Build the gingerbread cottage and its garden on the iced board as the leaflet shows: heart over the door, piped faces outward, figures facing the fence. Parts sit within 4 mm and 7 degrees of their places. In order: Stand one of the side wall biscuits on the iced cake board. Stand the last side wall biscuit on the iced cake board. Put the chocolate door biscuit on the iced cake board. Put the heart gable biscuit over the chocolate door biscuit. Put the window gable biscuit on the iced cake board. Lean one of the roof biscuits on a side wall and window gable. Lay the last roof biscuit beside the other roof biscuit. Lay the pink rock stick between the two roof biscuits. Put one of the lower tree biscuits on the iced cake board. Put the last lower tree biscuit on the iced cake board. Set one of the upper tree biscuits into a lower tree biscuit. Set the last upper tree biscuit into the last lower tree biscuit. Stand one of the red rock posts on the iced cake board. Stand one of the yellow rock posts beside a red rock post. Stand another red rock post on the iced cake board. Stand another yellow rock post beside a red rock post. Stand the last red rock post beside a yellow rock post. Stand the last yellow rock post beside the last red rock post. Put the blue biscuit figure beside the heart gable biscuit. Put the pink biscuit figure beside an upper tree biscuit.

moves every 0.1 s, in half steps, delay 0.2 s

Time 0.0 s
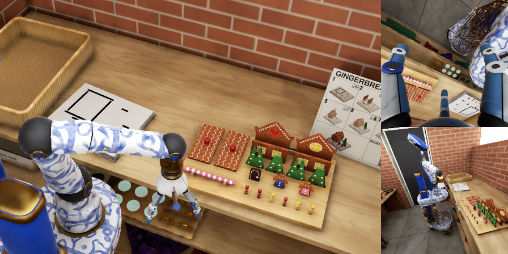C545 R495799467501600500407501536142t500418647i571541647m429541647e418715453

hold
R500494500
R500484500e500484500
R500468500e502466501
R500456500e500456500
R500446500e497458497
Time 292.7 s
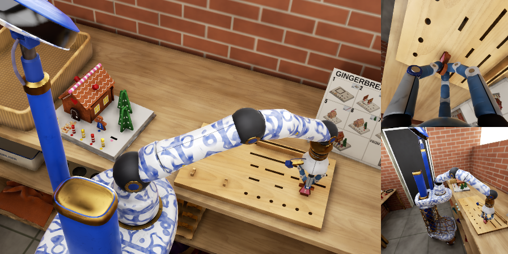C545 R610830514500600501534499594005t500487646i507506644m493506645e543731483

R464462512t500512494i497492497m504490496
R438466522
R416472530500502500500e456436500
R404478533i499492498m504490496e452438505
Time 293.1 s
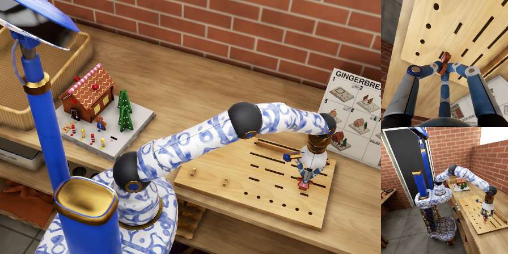C545 R606823516501600502534498594005t500487647i507506644m493506645e540725483

R400484535499502502500e450444511
R397490538497502503500e451452516
R394494538497504503500m503490496e451458519
R396496536e451462519
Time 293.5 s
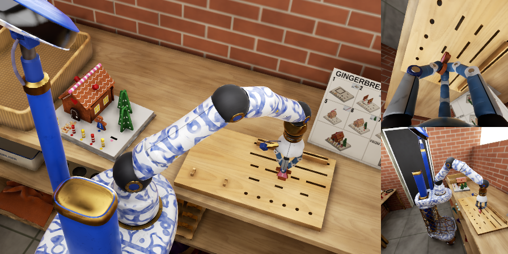C545 R586818523502600502535498594005t500487647i508505644m493505645e529711484

R396496536499502502500e454466519
R396496536497502503500t500513493i500492498m502490496
R396496536497504503500
R396498536499504502500
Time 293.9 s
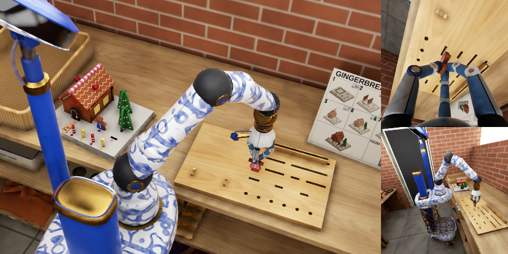C545 R564817531501600500537499593005t500486647i508505644m493505645e518702488

R399498536499502502500
R399496536499502502500
R397496535499504502500
R397496535499504502500
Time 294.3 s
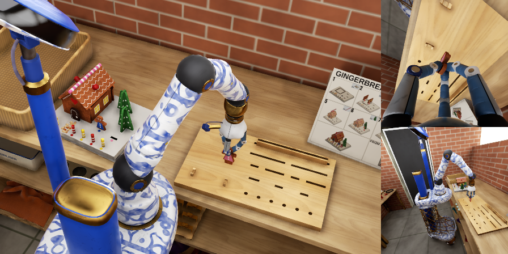C545 R541817539501600499540500592005t500486647i508505644m493505645e507696493

R399496536
R399498536497502503500
R397498538499504502500
R397496538499504502500t500514492i501492498
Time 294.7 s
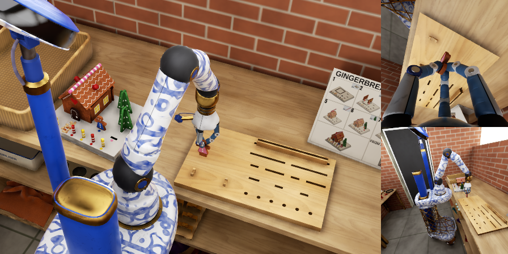C545 R519816547501600499542501591005t500486647i508505644m493505645e497693498

R399496536
R400498535500502503500e478504524
R399498536500504503500
R400496537499504502500t500512495i492495495m509494494
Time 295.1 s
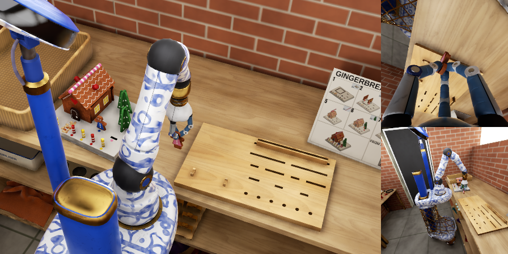C545 R496815556500600497544502590005t500486646i508505644m493505645e489693503

R400496537
R399500536500502503500
R399502536500504503500
R399504536
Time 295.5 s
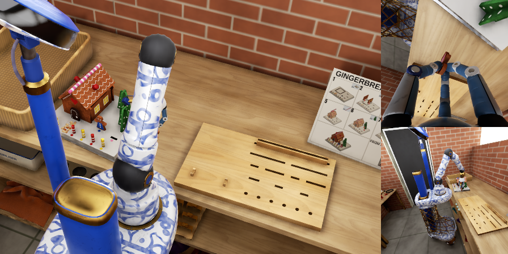C545 R474815564499600496546503589005t500487647i507506644m494506645e483694510

R399510536
R409518532
R423526528500502500500
R449532518e481530539
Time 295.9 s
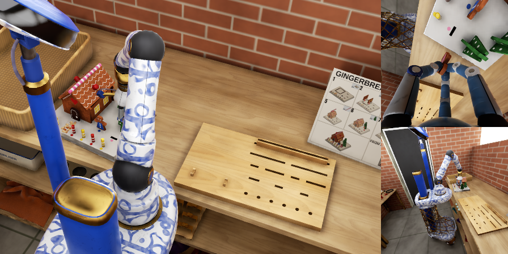C545 R451816572499600496548504588005t500487647i507506644m494506644e475698519

R471534510502500501500
R492520504
R499506502
hold
